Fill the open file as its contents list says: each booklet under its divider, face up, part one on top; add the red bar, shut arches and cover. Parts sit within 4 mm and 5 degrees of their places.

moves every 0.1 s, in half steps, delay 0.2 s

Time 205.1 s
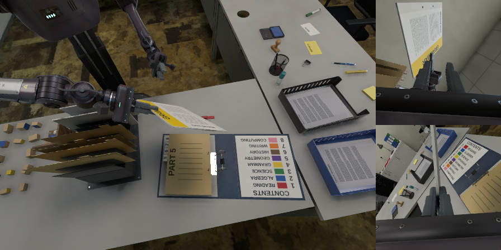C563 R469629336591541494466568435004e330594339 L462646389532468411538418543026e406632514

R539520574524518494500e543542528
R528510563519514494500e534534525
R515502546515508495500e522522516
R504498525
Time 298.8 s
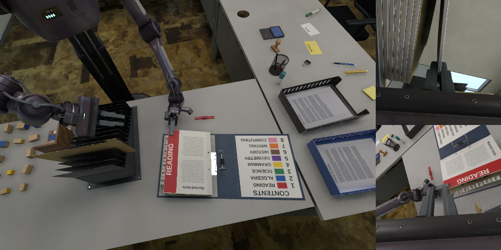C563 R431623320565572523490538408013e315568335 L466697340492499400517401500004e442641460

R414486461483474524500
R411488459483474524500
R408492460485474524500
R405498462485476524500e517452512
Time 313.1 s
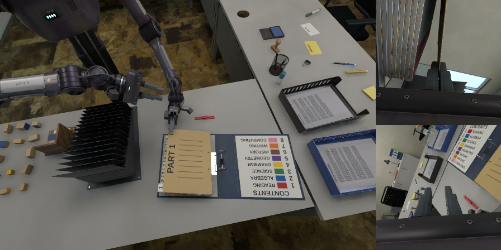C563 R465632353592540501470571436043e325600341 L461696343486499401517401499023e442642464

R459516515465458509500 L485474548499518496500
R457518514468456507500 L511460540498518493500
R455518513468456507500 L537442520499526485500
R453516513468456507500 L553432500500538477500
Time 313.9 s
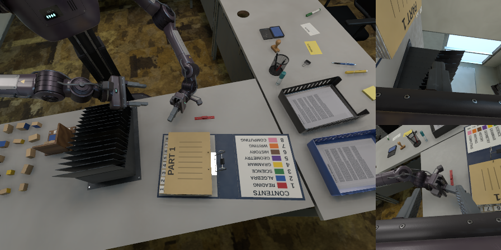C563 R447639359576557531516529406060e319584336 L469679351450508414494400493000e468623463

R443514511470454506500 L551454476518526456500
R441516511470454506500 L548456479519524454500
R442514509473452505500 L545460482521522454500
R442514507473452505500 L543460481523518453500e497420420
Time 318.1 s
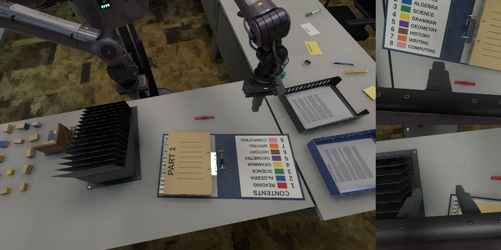C563 R447652370496596526599500515060e381546358 L561644341501597475400499493000e528566428

B518562487
B518561487
B518560488
B517558488
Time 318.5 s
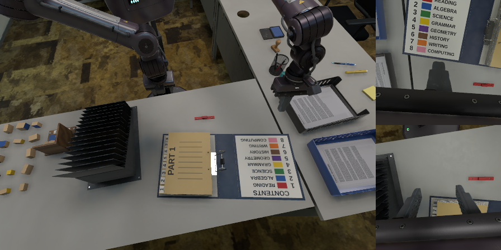C563 R471652374497596526599500511060e405546364 L584645340500597475400499497000e555566428

B516555489
B515552490
B514548490
L494498504 B513543491
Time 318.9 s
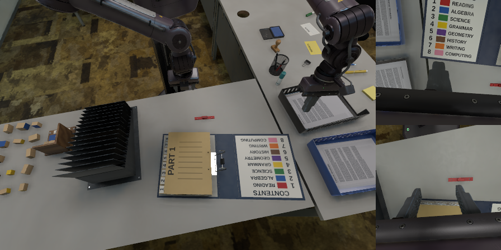C563 R493652376498596526600500508060e426546369 L604645339499597475400499500000e579566428

B511537492
B509532494
B507526495
B506520496
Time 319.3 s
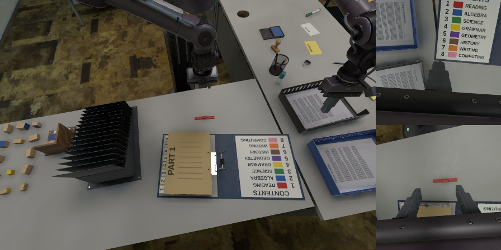C563 R507652377498596526600500506060e441546371 L617645337499597475400499503000e595566427

B504513497
B502507498
hold
hold
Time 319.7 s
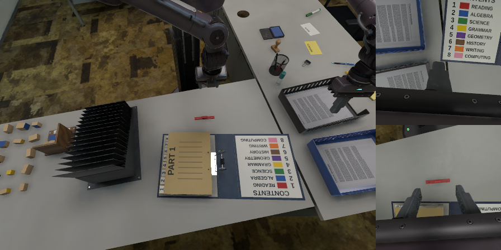C563 R511652378498596526600500505060e447546372 L622645337498597475400499503000e602566427

hold
hold
hold
hold
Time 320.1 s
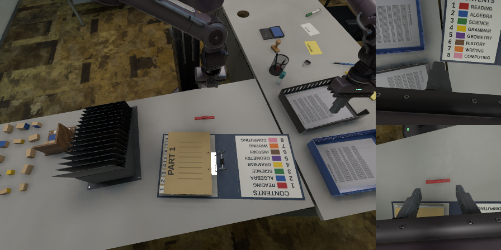C563 R511652378499596526600500505060e447546372 L621644337499597475400499504000e601566426

hold
hold
hold
R497502501 L496500505
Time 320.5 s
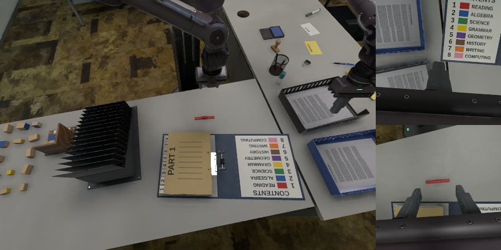C563 R511652378498596526600500505060e447546372 L621645337498597475400499504000e602566426

R497508501e504512499 L496508505e489514490
R499520502e504524499 L497520503e489526490
R499530502e504534499 L497530503e489538490
R497538501e504542499 L497538503e491544490
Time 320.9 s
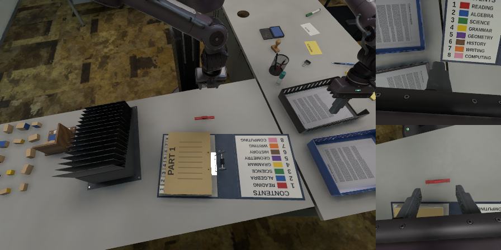C563 R511655378499596526600500505060e447548372 L621647337498597475400499503000e601569426

R497548501e505548498 L496546505e491550490
R497552503e508552496 L496550505e491554490
R497546501e507546498 L498546506e491550490
R499540502e504544499 L498540506e491546490
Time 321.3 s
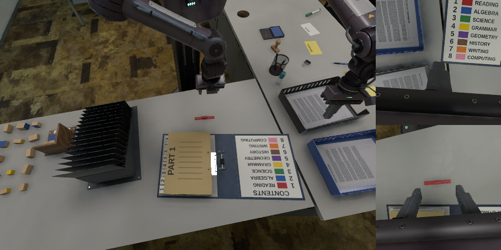C563 R511666378498596527600500505060e447558372 L621659337498597475400499504000e601578426

R499538502e504544499 L496538505e491546490
R497540503e504544499 L496538505e489546490
R497542501e504544499 L497540503e489546490
R497542501e504546499 L497542503e489546490
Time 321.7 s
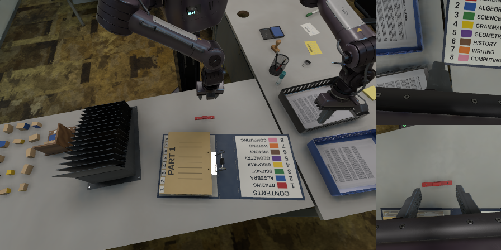C563 R511676378498596526600500505060e448567372 L621668337498597475400499503000e601588426

R497542501e504546499 L497542503e491548490
R497540501e504546499 L496540505e490548492
R499540502e504544499 L496538505e490548492
R499542502e504546499 L498540506e490548492
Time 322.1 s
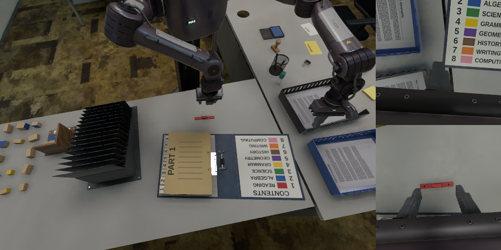C563 R511685378498596526600500505060e447577372 L621678337498597475400499504000e601597426

R497542501e504546499 L499542504e491548490
R497542501e504546499 L497544503e491550490
R497542501e504546499 L497542503e491548490
R499542502e504546499 L496542505e490548492
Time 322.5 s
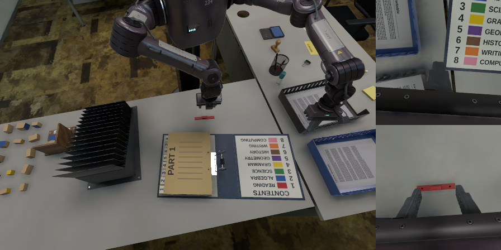C563 R511694377498596526600500505060e447587372 L621686337498597475400499504000e601607426

R499538502e503544499 L496536505e492546493
R497530501e502538501 L496528505e492542493
R497520503e502528501 L499518504e490530492
L497508503
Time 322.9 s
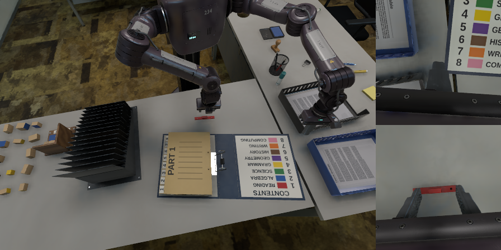C563 R511703377498596526600500505060e447596372 L621695337498597475400499504000e601616426

hold
R497500501 L496498505
hold
hold
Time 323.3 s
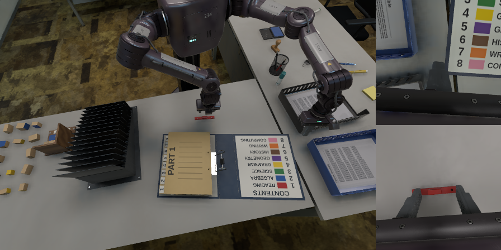C563 R511703378499596526600500505060e447597372 L621695337498597475400499504000e601617426

R492516497
R485532495498502499500
R485538495
R491538497
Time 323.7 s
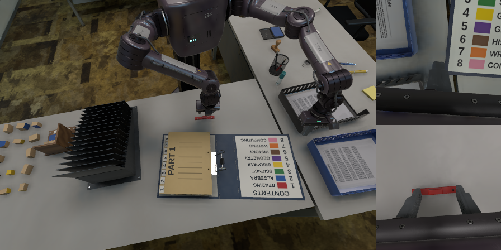C563 R510707377499597526600500504060e447599372 L621696337498597475400499503000e601617426

R494536500e505532491
R497530501500500500460e502536490
R497516501500500500460e498524493
R497504501500500500460
